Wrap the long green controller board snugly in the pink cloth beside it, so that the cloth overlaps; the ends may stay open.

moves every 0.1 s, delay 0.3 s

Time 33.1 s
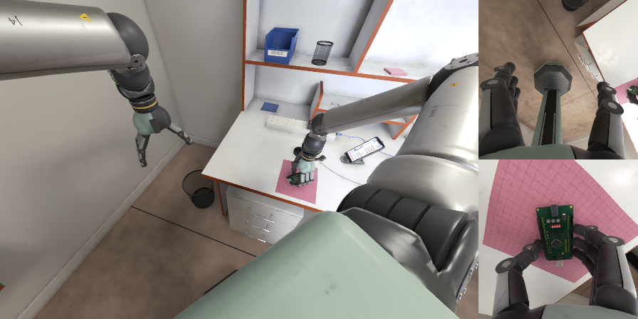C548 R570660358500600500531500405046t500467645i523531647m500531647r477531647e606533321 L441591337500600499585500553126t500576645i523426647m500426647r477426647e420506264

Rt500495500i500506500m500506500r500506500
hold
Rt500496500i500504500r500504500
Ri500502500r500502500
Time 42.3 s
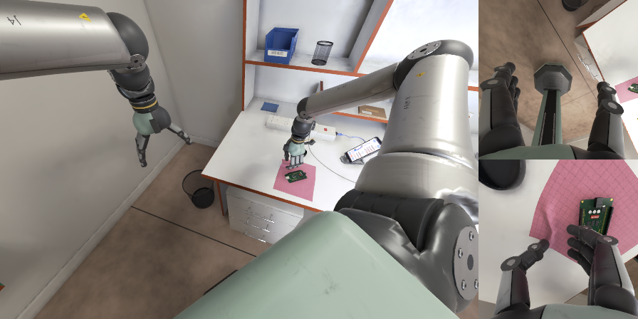C548 R562655380501600500531499405029t500476645i523522646m500523646r477522647e591532332 L442591337500600500585500553126t500576645i523426647m500426647r477426647e420506264

R500508498
R500504498
hold
hold
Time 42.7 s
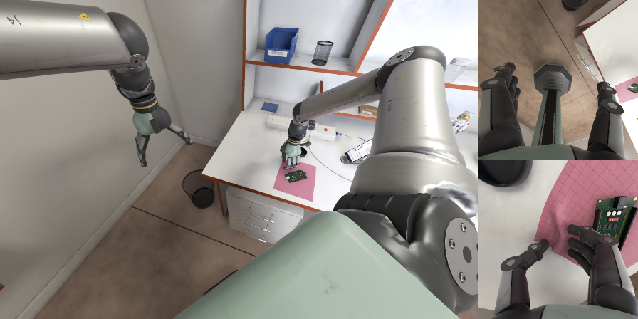C548 R562661381501600500531500405029t500476645i523523646m500523646r477522646e588534334 L442591337500600500585500553126t500576645i523426647m500426647r477426647e420506264

Rt500500501m500500501r500501501
Rt500501501i500499501m500499501r500500501
R500501498500499501500t500504501i500496501m500496501r500496501
Rt500505500m500495500
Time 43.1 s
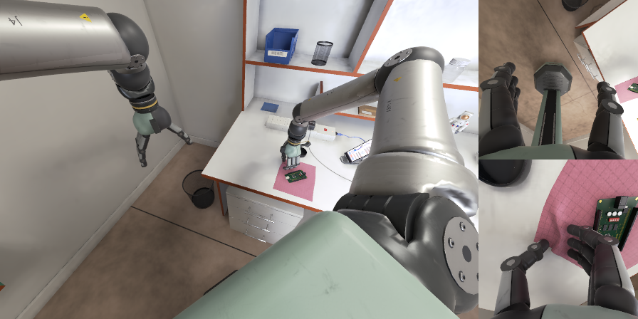C548 R562661382501600500531500405029t500476645i523522646m500523646r477522646e588535334 L442591337500600500585500553126t500576645i523426647m500426647r477426647e420506265

Rt500506500i500495500m500495500r500495500
R501501498t500506500i500494500m500494500r500494500
Rt500505500i500495500m500495500r500495500
R501501497t500505500i500495500m500495500r500495500
